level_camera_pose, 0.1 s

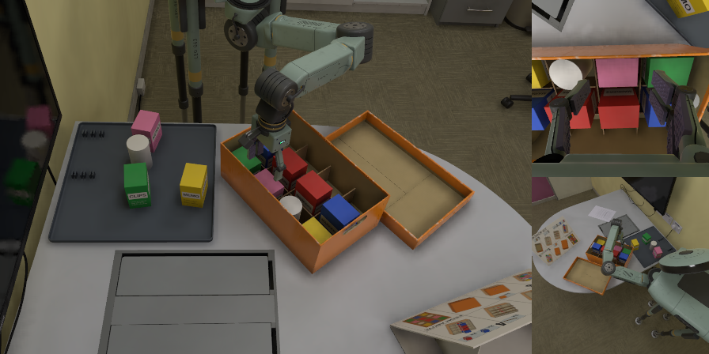R 61 929 770, -2 100 1, -61 -2 79, 80. Base. Camera 1098, 5 79 62, 100 -6 0
R515732443498600501439498579080 B500500500

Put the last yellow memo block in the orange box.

R508726443499600501449498586080
